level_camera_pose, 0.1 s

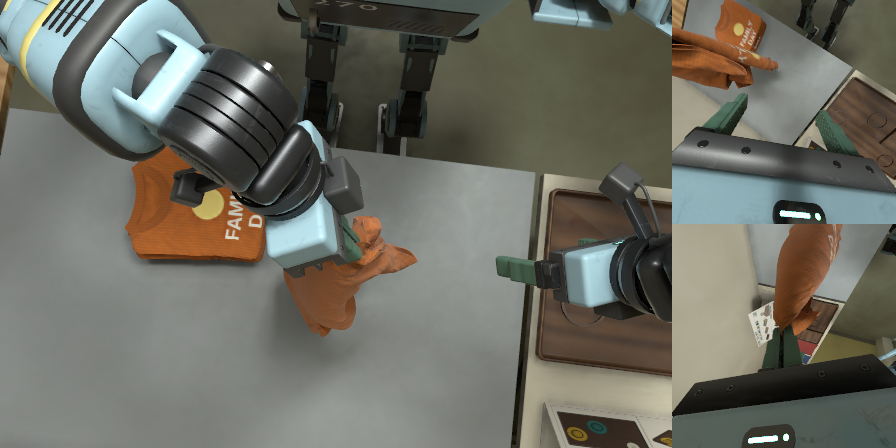R 12 601 49, 38 87 -32, -12 39 91, 3. L 229 698 44, -34 93 16, 93 30 20, 96. Base. Camera 2002, 0 99 11, 100 0 0
R503650262538587468488539591003 L557675261466593516593530520096 B500500500

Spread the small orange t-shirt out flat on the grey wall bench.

R503650262538587468488539591001 L556677262457588518588537530093
